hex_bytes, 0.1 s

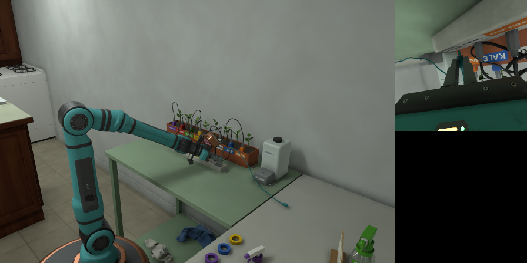R 127 754 1491, 88 44 17, -19 0 98, 12. Base. Camera 816, 0 37 93, 100 -1 0

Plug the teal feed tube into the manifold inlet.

814800813800800800FFF800800800
